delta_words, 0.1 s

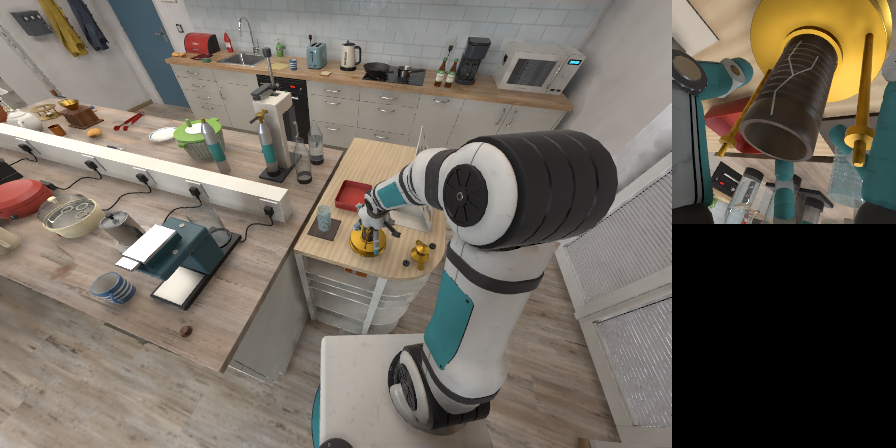R 135 647 558, 5 90 43, -98 -4 21, 83, tips 0 -50 147, 111 -36 131, 29 40 147, -29 40 147, -113 -36 129. Base. Camera 777, 0 76 65, 100 0 0

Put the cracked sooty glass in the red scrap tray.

R down 2 tipaway 0 close 1t500501500i503499497m500499500r500500500l500500500 B500500500
